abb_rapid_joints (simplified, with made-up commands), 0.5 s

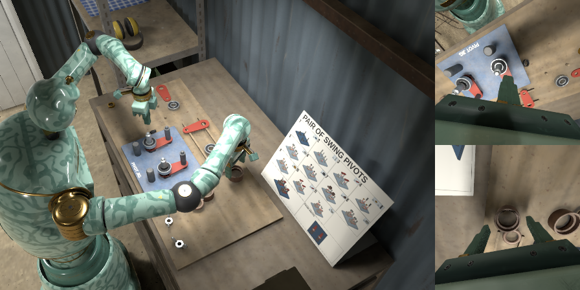R joints 102 18 -78 56 -140 123 56, 652 -165 67, 0 0 -100, -88 -48 0, 77. L joints 126 33 -92 114 149 -113 81, 427 107 159, 0 0 -100, 61 79 0, 0. Torso joints 229. Base. Camera 206 -960 1233, 28 59 -75, 90 -44 -1
T_ROB_R: MoveAbsJ [101.5,18.3,-77.8,55.7,-140.4,122.7,55.6], v10, fine, tool0;
T_ROB_R: g_MoveTo 77.5;
T_ROB_L: MoveAbsJ [126.4,32.7,-91.7,113.9,149.4,-112.6,80.8], v10, fine, tool0;
T_ROB_L: g_MoveTo 0.0;
Set_torso [228.9];
Set_base [0.0,0.0,0.0];

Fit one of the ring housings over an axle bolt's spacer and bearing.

T_ROB_L: MoveAbsJ [122.1,37.2,-88.0,116.1,146.2,-111.4,73.5], v40, fine, tool0;
T_ROB_L: g_MoveTo 45.4;
Set_base [-0.1,0.0,0.0];
